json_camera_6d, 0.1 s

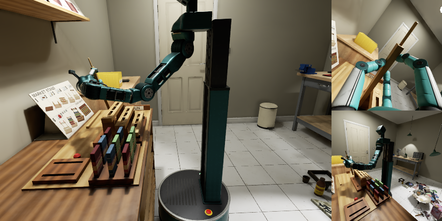R -390 -185 1023, 0 -49 87, 98 -18 -10, 33, tips 0 -11 152, 27 16 154, -27 16 153. Base. Camera 472, -3 -95 -32
{"arm": {"position": [-0.390, -0.185, 1.023], "rotation": [-0.209, -0.852, -0.481, 0.978, -0.184, -0.100], "gripper": 0.033, "thumb": [0.000, -0.011, 0.152], "index": [0.027, 0.016, 0.154], "middle": [-0.027, 0.016, 0.153]}, "base": [0.000, 0.000, 0.000]}

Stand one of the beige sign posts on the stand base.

{"arm": {"position": [-0.388, -0.153, 1.034], "rotation": [-0.209, -0.852, -0.479, 0.978, -0.184, -0.099], "gripper": 0.018, "thumb": [0.000, 0.006, 0.143], "index": [0.015, 0.009, 0.149], "middle": [-0.015, 0.009, 0.148]}, "base": [0.000, 0.000, 0.000]}
